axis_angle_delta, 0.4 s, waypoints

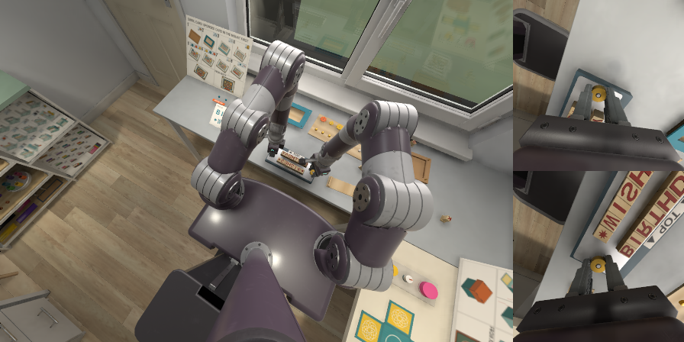R 390 -63 29, 0 0 -100, 74 67 0, 26. L 387 161 29, -1 0 -100, 96 29 -1, 25. Base. Camera -9 29 816, 31 18 -93, 50 -87 0

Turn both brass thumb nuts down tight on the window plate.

right position: 0.0 0.0 0.0; rotation: 0.01 -0.03 -1.00 2.4; gripper: 0.0
left position: 0.1 -0.1 0.0; rotation: -0.10 -0.02 -0.99 2.9; gripper: 0.0
base: 0.0 0.0 0.0
